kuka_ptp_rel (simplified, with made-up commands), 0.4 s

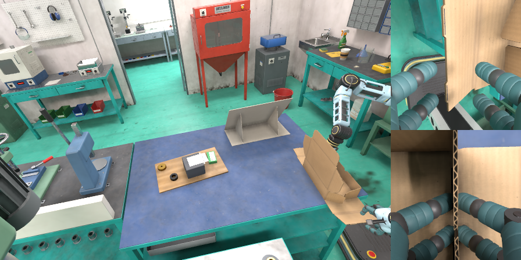R joints 110 33 -126 110 -105 56 -10, 503 -121 23, 36 1 -93, 4 -100 0, 0, tips 19 -6 128, 19 6 128, -19 7 128, -19 -6 128. L joints 109 69 -122 102 -57 61 -69, 462 250 58, 2 -50 -86, 3 -86 51, 35, tips 18 26 131, 19 -25 131, -19 -26 131, -19 26 131. Torso joints 672. Base. Camera 1070 717 936, 9 -81 -58, -99 -2 -13

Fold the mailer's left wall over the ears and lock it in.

R: PTP_REL {A1 0.02, A2 0.02, A3 -0.01, A4 0.06, A5 -0.04, A6 0.01, A7 0.05}
L: PTP_REL {A1 -4.55, A2 -3.47, A3 0.17, A4 -0.27, A5 -1.00, A6 -5.33, A7 1.12}
L: GRIP(28.7)
L: SET_thumb({thumb_x 0.0, thumb_y -2.8, thumb_z -1.2})
L: SET_index({index_x 0.0, index_y 4.9, index_z -1.2})
L: SET_middle({middle_x 0.0, middle_y 4.9, middle_z -1.0})
L: SET_ring({ring_x 0.0, ring_y -5.1, ring_z -1.1})
